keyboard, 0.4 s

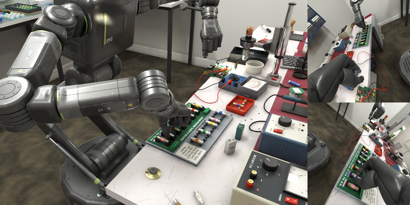R 43 488 620, 0 100 0, 57 0 82, 0, tips 15 36 124, 17 57 126, 6 45 62, -10 43 56, -22 42 51. L 204 405 1018, 0 100 0, -1 0 100, 3, tips 15 -34 125, 16 -59 125, 6 -44 74, -10 -40 66, -21 -39 60. Base. Camera 516, 0 53 85, 100 1 0

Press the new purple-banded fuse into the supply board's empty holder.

R> a1 r1 thumb -1 -10 3 index -1 9 3 middle 0 -1 1 ring -1 0 1 little 0 0 1
